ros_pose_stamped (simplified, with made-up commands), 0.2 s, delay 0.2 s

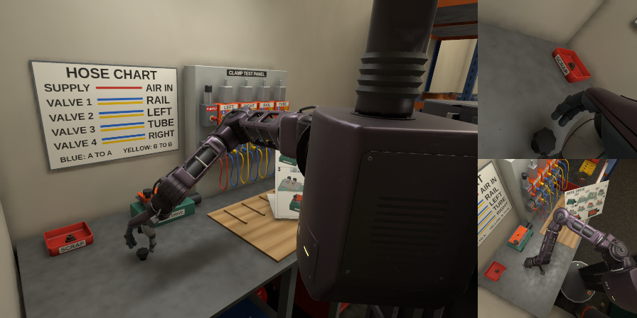R 481 -286 42, 0 0 -100, 96 -27 0, 46, tips 12 10 104, 20 69 106, 5 69 105, -8 34 55, -18 33 50. Base. Camera 203 325 497, 4 -95 -30, -100 -5 4
pose: {position: {x: 0.4814, y: -0.2857, z: 0.0418}, orientation: {x: 0.797, y: 0.604, z: -0.001, w: 0.000}}
gripper: {position: 0.0464}
thumb: {thumb_x: 0.0121, thumb_y: 0.0096, thumb_z: 0.1042}
index: {index_x: 0.0199, index_y: 0.0687, index_z: 0.1056}
middle: {middle_x: 0.0052, middle_y: 0.0685, middle_z: 0.1054}
ring: {ring_x: -0.0081, ring_y: 0.0339, ring_z: 0.0553}
little: {little_x: -0.0183, little_y: 0.0329, little_z: 0.0497}
base: {forward: 0.0000, left: 0.0000, turn_left: 0.000}

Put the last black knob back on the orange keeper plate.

pose: {position: {x: 0.4814, y: -0.2858, z: 0.0357}, orientation: {x: 0.797, y: 0.604, z: -0.001, w: 0.000}}
gripper: {position: 0.0376}
thumb: {thumb_x: 0.0131, thumb_y: 0.0146, thumb_z: 0.1042}
index: {index_x: 0.0199, index_y: 0.0637, index_z: 0.1056}
middle: {middle_x: 0.0052, middle_y: 0.0635, middle_z: 0.1054}
ring: {ring_x: -0.0081, ring_y: 0.0340, ring_z: 0.0549}
little: {little_x: -0.0181, little_y: 0.0329, little_z: 0.0494}
base: {forward: 0.0001, left: 0.0001, turn_left: 0.000}
